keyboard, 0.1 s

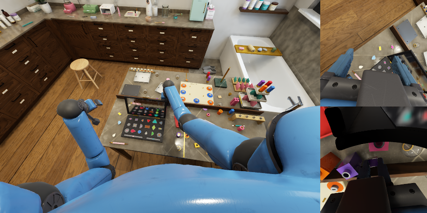R 56 813 541, 0 100 0, -100 0 4, 22. L -383 558 342, -21 83 52, 81 -15 56, 94. Base. Camera 864, 0 85 53, 100 0 0

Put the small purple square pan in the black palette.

R> a4 r26 e7 x4
